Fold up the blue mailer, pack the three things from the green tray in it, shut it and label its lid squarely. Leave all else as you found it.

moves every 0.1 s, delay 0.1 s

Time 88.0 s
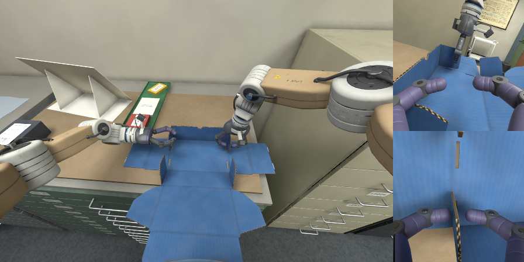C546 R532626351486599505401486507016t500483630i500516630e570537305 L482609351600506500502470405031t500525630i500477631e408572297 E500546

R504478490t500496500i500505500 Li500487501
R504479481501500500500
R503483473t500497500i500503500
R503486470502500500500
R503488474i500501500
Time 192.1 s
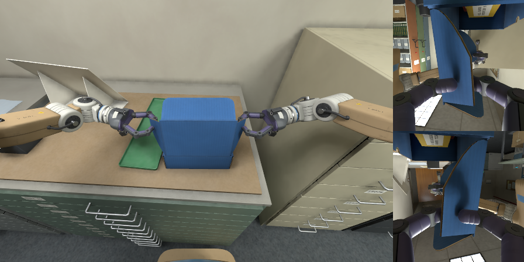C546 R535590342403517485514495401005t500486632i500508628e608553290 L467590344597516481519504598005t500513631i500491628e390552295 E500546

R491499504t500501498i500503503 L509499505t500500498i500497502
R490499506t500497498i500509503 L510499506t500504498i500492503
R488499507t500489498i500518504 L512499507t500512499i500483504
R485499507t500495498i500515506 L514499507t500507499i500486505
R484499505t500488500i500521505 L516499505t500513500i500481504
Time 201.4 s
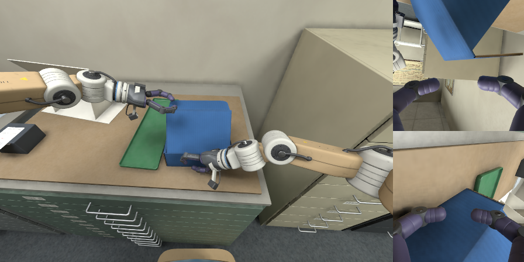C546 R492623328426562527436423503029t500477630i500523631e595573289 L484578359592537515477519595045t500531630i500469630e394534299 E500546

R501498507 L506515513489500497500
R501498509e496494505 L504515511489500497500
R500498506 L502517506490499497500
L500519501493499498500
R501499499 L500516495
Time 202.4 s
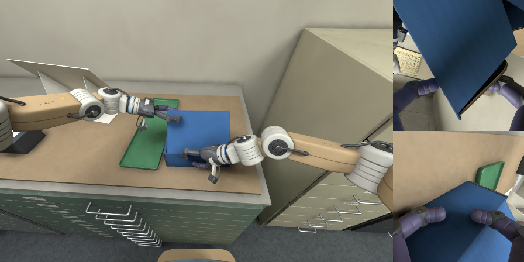C546 R492623332426562527436423503030t500477630i500523631e595571291 L486595362593535509478535591046t500532631i500469630e401547301 E500546

L501520507494500499500
L501519507495500499500i500503500
L501514504500500501500t500496499i500508498
L500508502506500504500t500493498i500512497
L499504502509500506500i500512496
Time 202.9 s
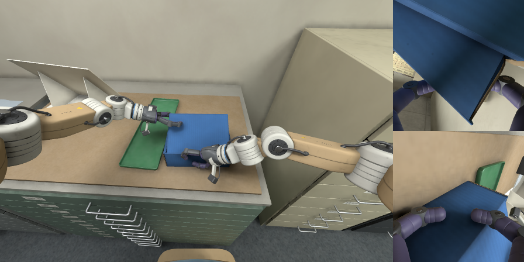C546 R492623332426562527436423503030t500477630i500523631e594571291 L486604366593535507478539590047t500533631i500469630e409555303 E500546

L498502503510501507500t500494498i500510497
L499502503510501508500t500496498i500508498
L500502503510501509500t500495498
L499501504510501509500t500497499i500503500
L500501503510501509500t500499500i500502501
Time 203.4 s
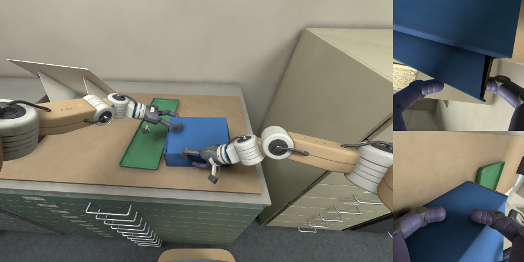C546 R492623332426562527436423503030t500476630i500523631e594571291 L485606368588546512477519595034t500527629i500476629e409549304 E500546

L500503502510500509500t500502501i500498501
L501504501509500509500t500506501i500493502
L501505501508500510500i500492502
L501505500507500510500i500492501
L501506498506500510500t500501500i500493501e503494500
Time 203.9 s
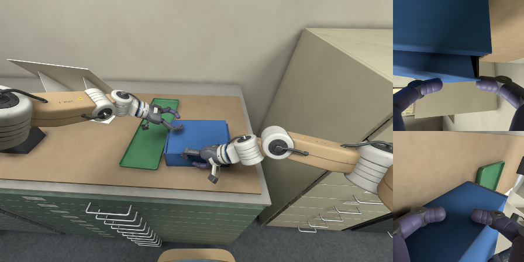C546 R492623332426562527436423503030t500476630i500523631e595571291 L485609370580557520476500597043t500531630i500471630e410542305 E500546

L501508497506500511500e504496501
L500509498503500509500e507500501
L500508498500499506500i500498501e509502503
L500504498498499503500e507504502
Li500499502e506503502
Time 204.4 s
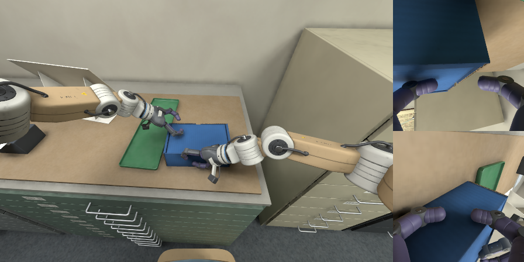C546 R492623332426562527436423503030t500476630i500523631e594571291 L485613370571566524476491597047t500532630i500467629e412541305 E500546

L499503499
Li500499503
hold
R501498497t500501500 L499501498
R506494487 L499494499i500500503
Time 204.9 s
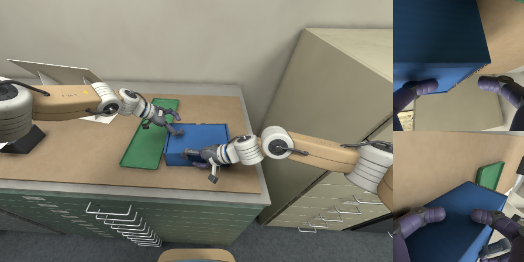C546 R492622332426562527436423502030t500476630i500523631e595571291 L485613370571567523476492597047t500532630i500468630e412541306 E500546

R512491478 L498485499
R510492482 L491470499i500501501
L484462498i500502499
L487474498
L494489499i500501498
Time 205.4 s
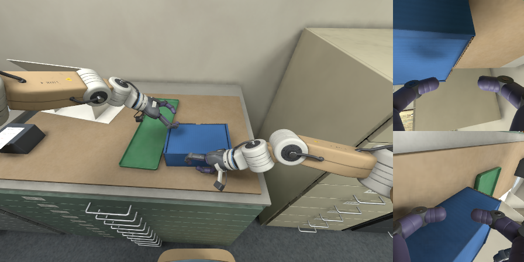C546 R496620325426562527436423502029t500477630i500523631e600571288 L480601370571567524476491597046t500531630i500469632e406532304 E500546

hold
hold
hold
Lt500505506i500495506
Lt500516514i500481514
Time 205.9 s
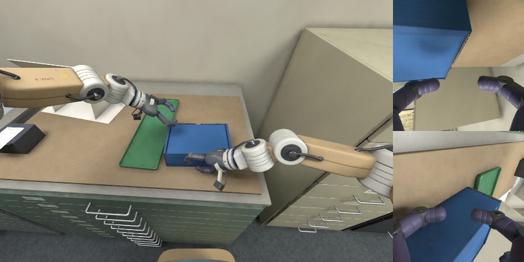C546 R496620325426562527436423503029t500477630i500523631e600571288 L480601370571567523476492597046t500532630i500469631e406532303 E500546

Lt500531516i500467516
Lt500531511i500464510
Lt500526503
Li500489499
Lt500507498
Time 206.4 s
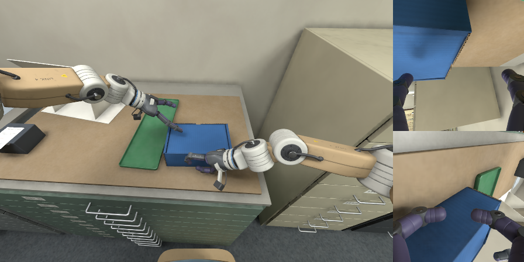C546 R496620325426562527436423503029t500477630i500523631e600571288 L480601370571567523476492597126t500571647i500428647e406532303 E500546

Lt500502499
L497499495501501501500t500497500i500503500
L484503480502503505500t500495501i500507502
L470507463502505509500t500495500i500505500e471488487
L463509454502506511500t500498500i500504501e464490482
L461510451502507512500t500494501i500509502e465493480
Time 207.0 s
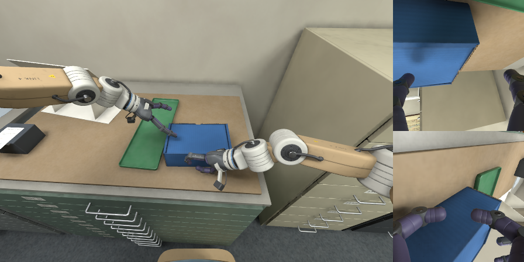C546 R496620325426562527436423502029t500477630i500523631e600571288 L471603361566572522481487597120t500569647i500433647e395528298 E500546

L462510452502507512500t500497499i500503499e468495479
L463510454501508512500t500497499e470496478
L463510453501508513500t500498499i500500498e473500478
L463510453501508513500t500497500i500503499e473501476
L462510453500508512500t500496500i500504500e475502475
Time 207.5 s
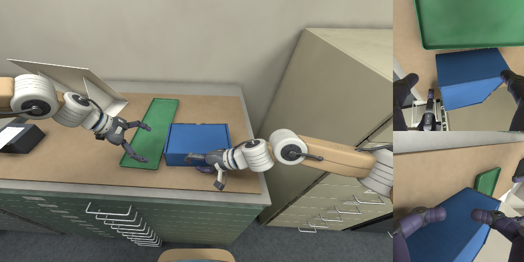C546 R496620326426562527436423502029t500477630i500523631e600571288 L451610337552583519497480598110t500564646i500437647e377527285 E500546

L462510453500509512500t500496500i500505500e478505475
L462511453500509512500t500497500i500505500
L463510454500509512500t500497500i500505500
L463510453499509512500i500505500e482509472
L463511453498508512500t500492500i500505500e482515470
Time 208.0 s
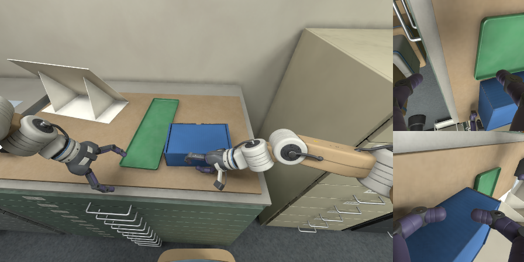C546 R496620326426562527436423502029t500477630i500523631e600571288 L430616314536592514516479597097t500558646i500444646e365530270 E500546

L462511453498508512500t500498500i500502500e483512468
L463510454498509511500t500497501i500507501
L463510453498510512500t500499500i500505500
L463511453498509512500t500491500i500505500
L462511453498509512500t500490500i500504500
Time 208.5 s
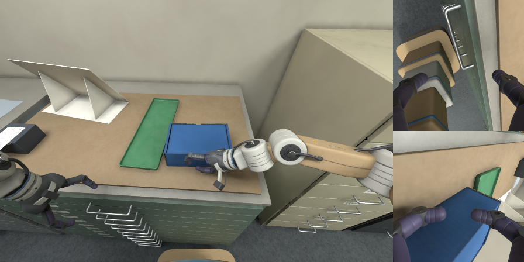C546 R496620326426562526436423502029t500477630i500523631e600571289 L411622293521597509532484593086t500554647i500451647e358536254 E500546

L463511454497509511500t500500499
Re500500501 L463511453496509511500t500499500i500510500e498511457
L463510453496509511500t500495500i500505500e501504459
L463510453496509511500t500490500i500505500e503493459
Re499498501 L462510453496509511500t500499500i500503500e506483460
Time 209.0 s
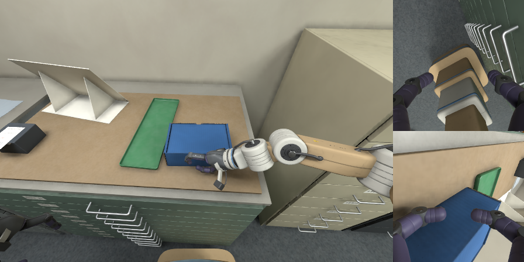C546 R496620326426562527436423502029t500477630i500523631e600570289 L389628267502600503550497586068t500544646i500459647e356542225 E500546

L461511453496509511500t500496499i500512498e508478463
L463510455496509511500t500496500i500505500e511481463
L462510454496509511500t500490500i500505500e514488461
L463508455496508511500t500497500i500504500
L466497467495505513500t500496500i500504500
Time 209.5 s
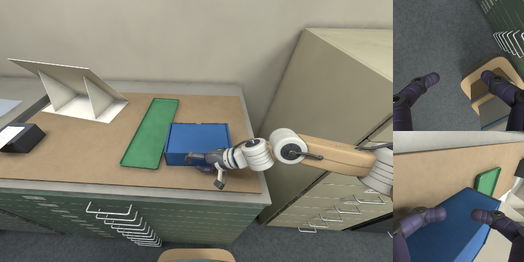C546 R496620326426562527436423502029t500477630i500523631e600570289 L367635244483599497563513577052t500535646i500467646e362533204 E500546

L468485480495501515500
L469479488496500517500t500493499i500508499
L469479489496499517500t500495500i500504500
L469479487496499517500t500495500
L470479487496499517500t500496501i500502501e495489515
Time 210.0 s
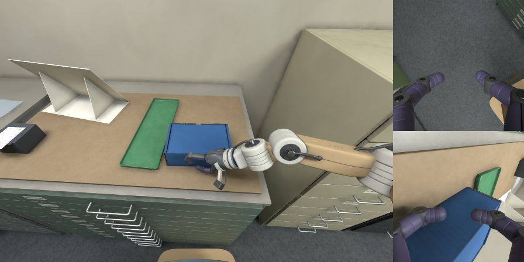C546 R496620326426562527436423503029t500477630i500523631e600570289 L349627234457590490557535574039t500529646i500474646e363528203 E500546

L469479487496499518500t500498500i500500501e494485519
L469479488496499517500t500497499i500506499e494486521
L469480488496499517500t500496500i500503500e494490521
L468479487495500518500t500496499i500505498e493492524
L469480486496500517500t500497500i500503500e494494524
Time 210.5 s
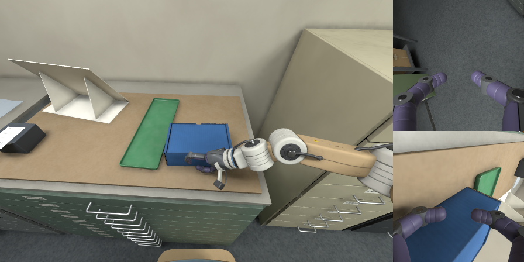C546 R496620326426562527436423503029t500477630i500523631e600570289 L331616228433572484542555572030t500524646i500478646e360521213 E500546

L468480486496499518500i500503500e492498525
L467479486496499518500t500495499i500508498e492502526
L469481487496500516500t500497501i500502501e494504524
L481488492498500510500t500497499i500504499
Lt500499501i500498502
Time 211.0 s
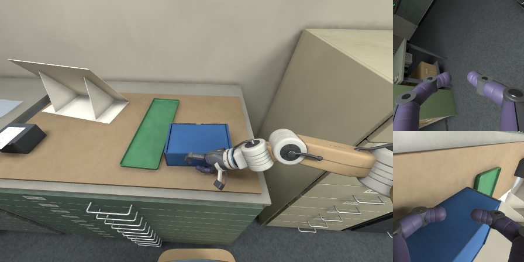C546 R496620326426562527436423503029t500477630i500523631e600570289 L314606222415549480524570568019t500519646i500483646e358521223 E500546

L500497498t500496499i500505499
Lt500502501i500498501
Lt500501501
B499501495
B498502484
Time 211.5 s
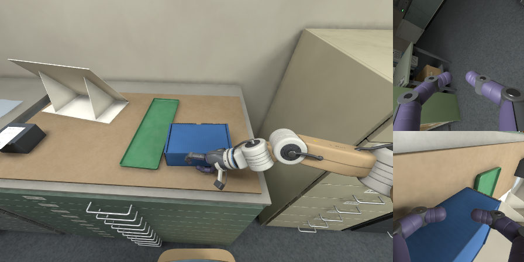C546 R496620326426562527436423503029t500477630i500523631e600570289 L313605222414547480522570568019t500519646i500483646e358521224 E500546

B496503472
B495505460
B493507449
B492508440
B491509432
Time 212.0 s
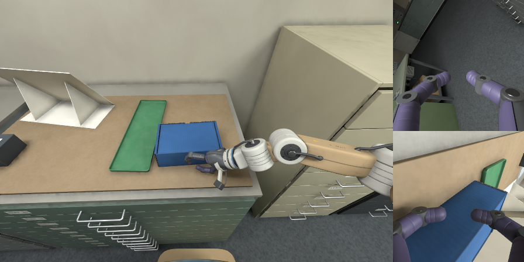C546 R496620326426562527436423503029t500477630i500523631e600570289 L313605222414547480522570568020t500519646i500482647e358521223 E500546

B491510427
B490511421
B489511419
B489511420
B490511421
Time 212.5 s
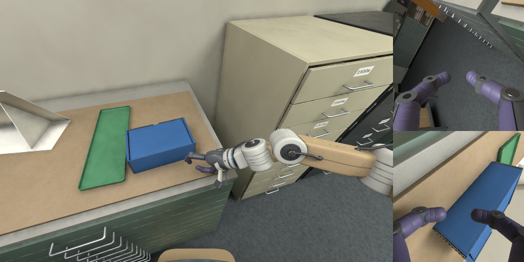C546 R496620326426562527436423503029t500477630i500523631e601570285 L313606222414547480522570568020t500519646i500482647e358521227 E500546

B491510425
B491509430
B492508437
B493508444
B494506454
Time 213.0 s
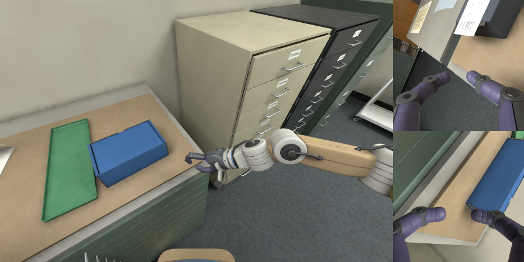C546 R496620326426562527436423502029t500477630i500523631e601570287 L313605222414547480522570568020t500519646i500482647e358521226 E500546

L501499499 B495505464
B497503477
B498501489
hold
hold
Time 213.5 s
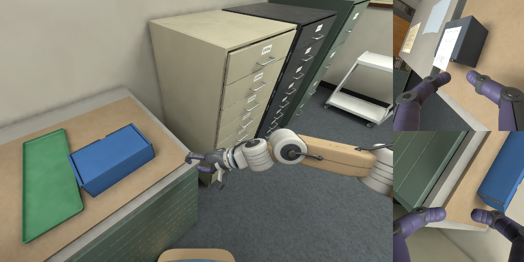C546 R496620326426562527436423503029t500477630i500523631e600570289 L313606222414547480522570568020t500519646i500482647e358521223 E500546

hold
hold
L495501489492506502500t500502500i500498500
L489503479484512504500t500504500i500495500
L486502474480514506500e497497529
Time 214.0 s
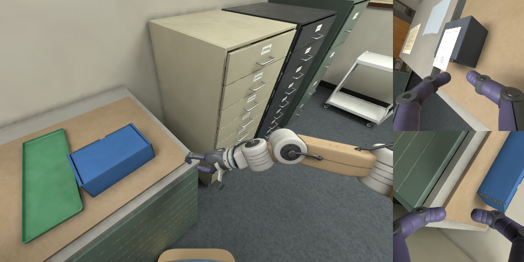C546 R496620326426562527436423503029t500477630i500523631e600570289 L312606221413546480524573564021t500519646i500482647e358520224 E500546

L487501476480513506500t500501500i500499500e494509535
L488502476480513506500t500503500i500497500e494524534
L487503475479512507500t500501500i500499500
L487503472478512507500t500505500i500495500
L486504471477511508500
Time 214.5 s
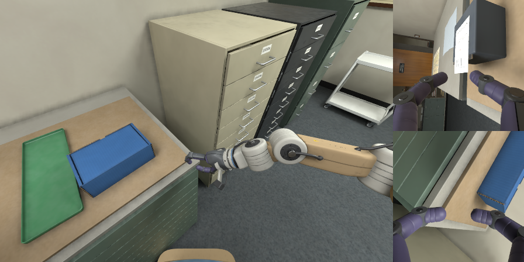C546 R496620326426562527436423503029t500477630i500523631e600570289 L304607208405528488524593527030t500524646i500477647e356528238 E500546

L490501477483507506500
L496500489492503503500
hold
hold
hold
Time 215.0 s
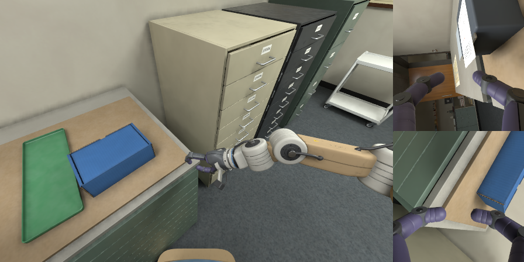C546 R496620326426562527436423503029t500477630i500523631e600570289 L299609200402517494517598501037t500527646i500473647e355540236 E500546

L501498499
L499499499t500498500i500502500
L494504500t500494498i500507498
L490509501t500495500i500505500
L487511501t500496499i500505499
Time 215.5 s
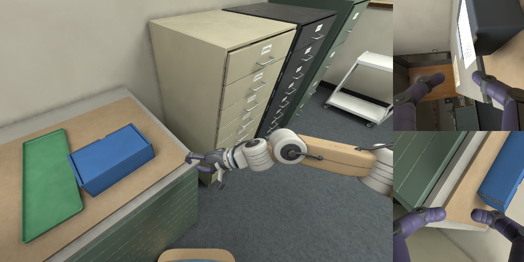C546 R496620326426562527436423503029t500477630i500523631e600570289 L298610201402517493517599501033t500525646i500475646e355541236 E500546

L487510501t500498501i500502501
L487505501t500497499i500504499
L487502501t500497501i500503501
L488500501t500497499i500504499
L489500501t500496501i500503501
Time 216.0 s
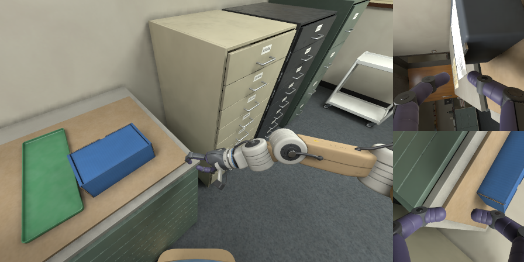C546 R496620326426562527436423502029t500477630i500523631e600570289 L289614202402517493517599501021t500519646i500481646e355544235 E500546

L494500500t500497499i500504499
L499501499t500494498i500508497
L502501499t500499500i500501500
L502500499t500496499i500505499
Lt500500501i500499502
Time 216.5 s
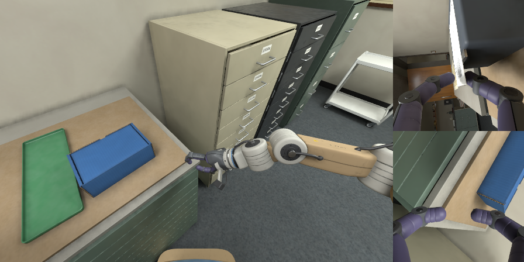C546 R496620326426562527436423503029t500477630i500523631e600570289 L287616202402517493517598501010t500514645i500487645e355545234 E500546

Lt500498500i500503500
Lt500498501i500501501
Lt500498500i500503499
Lt500501501i500498501
Lt500497499i500505499
Lt500496500i500502501
L502498499i500503501
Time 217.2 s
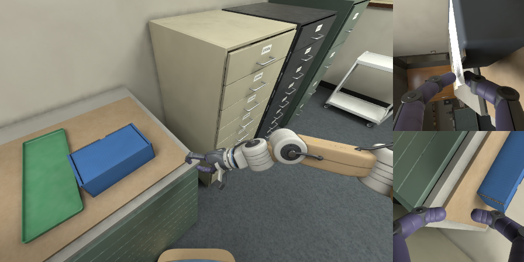C546 R496620326426562527436423503029t500477630i500523631e600570289 L287616202402517493517598501003t500511645i500491646e355544234 E500546

Lt500497501i500503501
Lt500496500i500504500
Lt500498499i500504498
Lt500495497i500510495
Lt500491495i500516492
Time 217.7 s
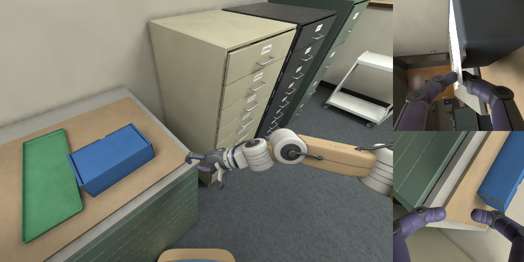C546 R496620326426562527436423503029t500477630i500523631e600570289 L287616202402517493517598501000t500507646i500492647e355544234 E500546

hold
Lt500490496
hold
hold
Lt500491495
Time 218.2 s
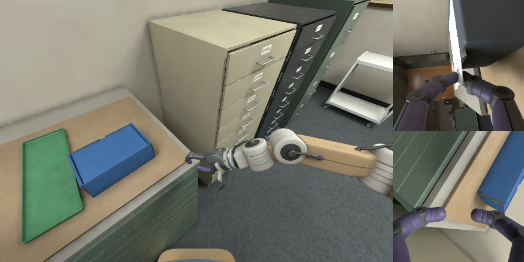C546 R496620326426562527436423503029t500477630i500523631e600570289 L287616202402517493517598501000t500506645i500494646e355544234 E500546

L501497499
L502492499
L503486499
L504483499
L505482498
L503481498
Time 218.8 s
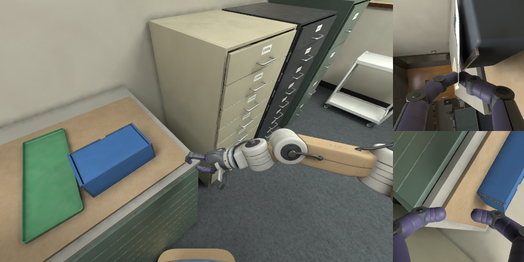C546 R496620326426562527436423503029t500477630i500523631e601570289 L288611202402518493518598501000t500506645i500494646e355540238 E500546

L503481499
L504478499
L505477498
L504484498
hold
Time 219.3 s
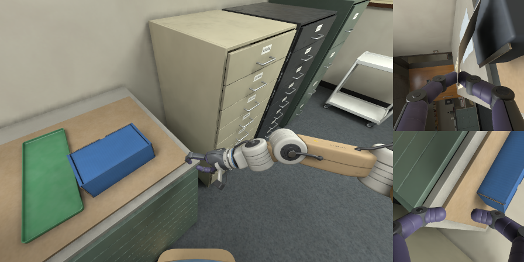C546 R496620326426562527436423503029t500477630i500523631e600570289 L289601202402518493518598501000t500506645i500494646e356535243 E500546

hold
hold
hold
hold
L502498500
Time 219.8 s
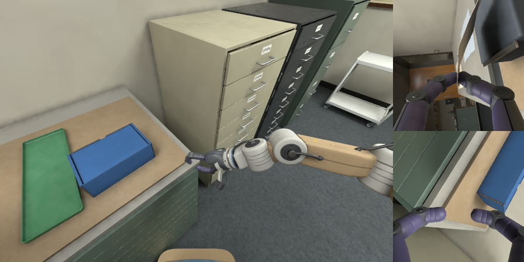C546 R496620326426562527436423502029t500477630i500523631e600570289 L290600202402518493517598501000t500506645i500494646e356534243 E500546

hold
hold
L502497496501499500500
L506488480503493501500
L511479463505486501500
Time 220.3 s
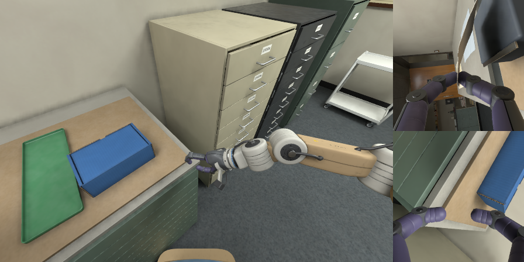C546 R496620326426562527436423503029t500477630i500523631e600570289 L290600202402518493518598502000t500506645i500494646e356534243 E500546

L518480457505482500500e500488494
L522485458504481499500
L525492464503480498500
L528499469502480497500
L531505473502480496500
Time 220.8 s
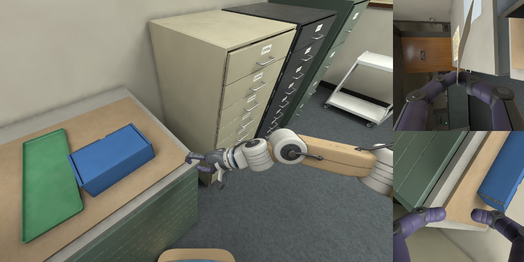C546 R496620326426562527436423503029t500477630i500523631e600570289 L299593182408521467517598514000t500506645i500494646e356528240 E500546

L533509477501480495500
L535511480501480495500
L537514484501481494500
L540516487501480494500
L541516490502480493500
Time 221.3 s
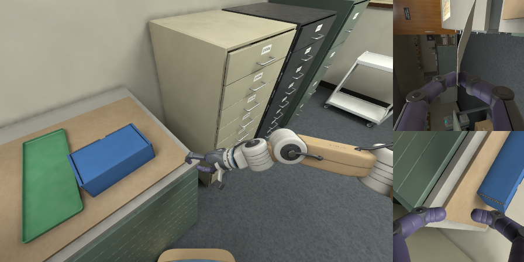C546 R496620326426562527436423503029t500477630i500523631e600570289 L318599169429531436520595524000t500506645i500494646e356529239 E500546

L542517494502481493500
L542517498502481493500
L543516501502481493500
L543515504503481494500
L544514508504481494500
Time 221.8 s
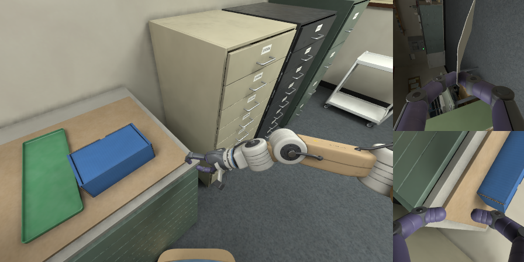C546 R496620326426562527436423503029t500477630i500523631e600570289 L341608167459540418521592534000t500506645i500494646e356531238 E500546

L544514511504481494500
L545513516504481493500
L544511520504481493500
L543510524504481494500
L542509527504481495500
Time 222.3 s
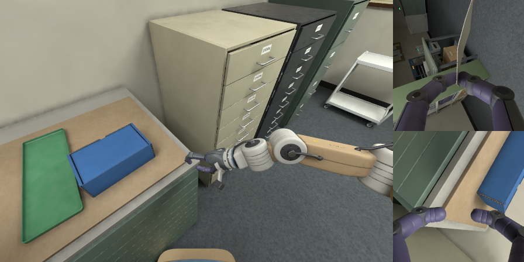C546 R496620326426562527436423503029t500477630i500523631e600570289 L364616174492548413518587546000t500506645i500494646e355531238 E500546

L541507531504480495500
L540506534504480495500
L537504537504480496500
L536502540504480497500
L534500544503480497500
